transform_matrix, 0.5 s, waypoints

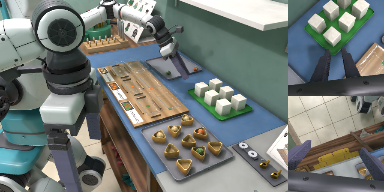R 342 -376 261, 0 0 -100, 0 100 0, 128. L 587 281 102, 55 -11 -83, -19 -98 1, 28. Base. Camera 485 -688 616, -8 83 -55, 100 8 -1
right matrix: -1.000 0.002 0.000 0.342 0.002 1.000 0.002 -0.376 0.000 0.002 -1.000 0.261; gripper: 0.128
left matrix: 0.817 -0.187 0.546 0.587 -0.152 -0.982 -0.109 0.281 0.557 0.006 -0.831 0.102; gripper: 0.028
base: 0.000 0.000 0.000

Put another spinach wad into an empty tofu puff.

right matrix: -1.000 0.002 0.000 0.342 0.002 1.000 0.000 -0.376 0.000 0.000 -1.000 0.262
left matrix: 0.798 -0.188 0.573 0.572 -0.154 -0.982 -0.109 0.488 0.583 -0.001 -0.812 0.102
